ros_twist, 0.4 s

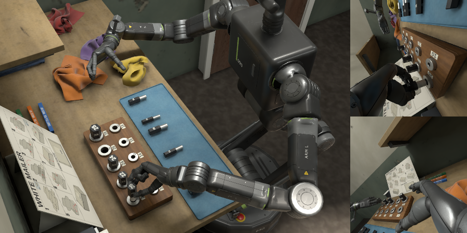R 521 -256 146, -5 97 -23, 99 9 14, 96, tips 15 -12 123, 21 106 124, 4 106 125, -13 107 122, -28 104 102. L 586 235 99, 84 5 -54, -5 100 2, 20, tips 16 -29 124, 24 -63 125, 7 -64 125, -10 -43 56, -22 -41 51. Base. Camera 752 881 1227, -27 -59 -76, -92 38 3

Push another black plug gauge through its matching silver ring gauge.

right_twist: {linear: {x: 0.000, y: 0.000, z: 0.000}, angular: {x: 0.00, y: 0.00, z: 0.00}}
right_gripper: {position: 0.096}
right_thumb: {thumb_x: 0.000, thumb_y: 0.000, thumb_z: 0.000}
right_index: {index_x: 0.000, index_y: 0.000, index_z: 0.000}
right_middle: {middle_x: 0.000, middle_y: 0.000, middle_z: 0.000}
right_ring: {ring_x: 0.000, ring_y: 0.000, ring_z: 0.000}
right_little: {little_x: 0.000, little_y: 0.000, little_z: 0.000}
left_twist: {linear: {x: 0.000, y: 0.001, z: -0.026}, angular: {x: 0.00, y: 0.00, z: 0.00}}
left_gripper: {position: 0.005}
left_thumb: {thumb_x: 0.000, thumb_y: 0.000, thumb_z: 0.000}
left_index: {index_x: 0.000, index_y: 0.000, index_z: 0.000}
left_middle: {middle_x: 0.000, middle_y: 0.000, middle_z: 0.000}
left_ring: {ring_x: 0.000, ring_y: 0.000, ring_z: 0.000}
left_little: {little_x: 0.000, little_y: 0.000, little_z: 0.000}
cmd_vel: {linear: {x: 0.000, y: 0.000}, angular: {z: 0.000}}
